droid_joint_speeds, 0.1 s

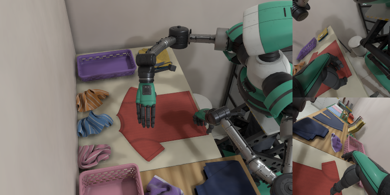R joints 101 26 -74 82 101 -70 -23, 563 32 928, -3 2 -100, 21 98 1, 96, tips 15 -12 123, 21 106 124, 4 106 125, -13 107 122, -28 104 102. L joints 67 60 -66 141 81 -62 -16, 314 46 804, 0 0 -100, 0 100 0, 32, tips 15 -24 124, 21 -70 125, 4 -70 125, -12 -71 122, -28 -73 109. Torso joints 150. Base. Camera 733 790 1772, -14 -71 -69, -98 19 0

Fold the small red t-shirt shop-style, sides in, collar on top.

[0.04, -0.04, -0.06, 0.02, -0.02, 0.07, -0.02, 0.00, 0.000, 0.000, 0.000, 0.000, 0.000, 0.000, 0.000, 0.000, 0.000, 0.000, 0.000, 0.000, 0.000, 0.000, 0.000, 0.02, 0.00, 0.02, 0.01, 0.02, -0.02, 0.01, 0.67, 0.000, 0.000, 0.000, 0.000, 0.000, 0.000, 0.000, 0.000, 0.000, 0.000, 0.000, 0.000, 0.000, 0.000, 0.000, -0.007, 0.000, 0.000, 0.00]
